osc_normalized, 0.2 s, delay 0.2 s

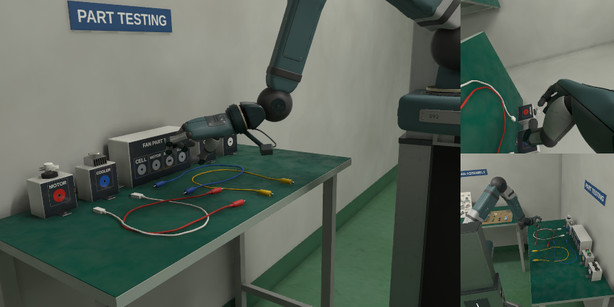R 453 -478 930, 12 -67 -73, 85 -31 43, 18, tips 17 23 106, 17 70 107, 6 44 75. Base. Camera 1104 96 1148, -81 -54 -24, -55 83 -3

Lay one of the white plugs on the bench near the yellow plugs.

[-0.065, -0.273, -0.141, -0.071, 0.251, 0.033, 0.62, 0.000, 0.000, 0.000, 0.000, 0.000, 0.000, 0.000, 0.000, 0.000, 0.000, 0.000, 0.000]
